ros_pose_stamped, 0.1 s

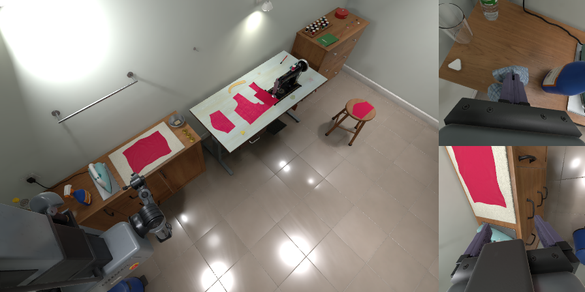R 429 -258 185, 53 0 -85, -85 -4 -53, 94. L 567 302 133, 59 10 -80, 18 -98 1, 3. Base. Camera -355 -413 1604, 39 -28 -88, -63 -78 -3
right_pose: {position: {x: 0.4294, y: -0.2576, z: 0.1853}, orientation: {x: -0.694, y: 0.665, z: -0.199, w: 0.192}}
right_gripper: {position: 0.0940}
left_pose: {position: {x: 0.5669, y: 0.3022, z: 0.1335}, orientation: {x: -0.946, y: -0.086, z: -0.311, w: 0.024}}
left_gripper: {position: 0.0033}
base: {forward: 0.0000, left: 0.0000, turn_left: 0.000}

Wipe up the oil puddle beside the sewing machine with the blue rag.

right_pose: {position: {x: 0.4296, y: -0.2581, z: 0.1851}, orientation: {x: -0.694, y: 0.665, z: -0.200, w: 0.191}}
left_pose: {position: {x: 0.5263, y: 0.2910, z: 0.1435}, orientation: {x: -0.943, y: -0.111, z: -0.311, w: 0.037}}
left_gripper: {position: 0.0000}
base: {forward: 0.0000, left: 0.0001, turn_left: 0.000}
